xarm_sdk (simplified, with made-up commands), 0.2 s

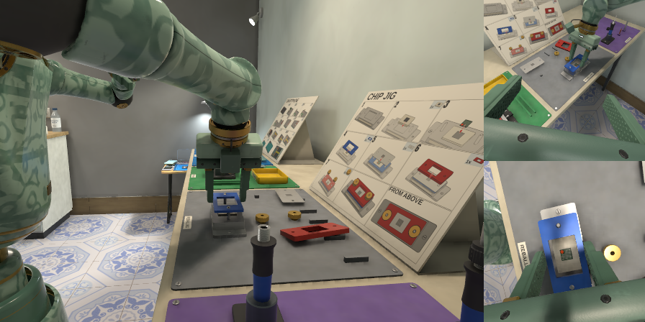R 482 -302 53, 11 33 -94, 95 -32 0, 51. L 399 -8 280, 38 -78 -50, -93 -31 -21, 110. Camera 266 -801 220, 44 88 -18, 90 -44 2
right.set_servo_cartesian([481.8, -301.6, 53.1, -179.8, -20.4, 71.5])
right.set_gripper_position(395)
left.set_servo_cartesian([399.2, -7.7, 280.1, -157.3, -57.4, -90.7])
left.set_gripper_position(850)

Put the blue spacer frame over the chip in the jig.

right.set_servo_cartesian([481.7, -301.3, 43.6, -179.8, -20.5, 71.5])
right.set_gripper_position(371)
left.set_servo_cartesian([399.1, -7.7, 280.1, -157.3, -57.4, -90.8])
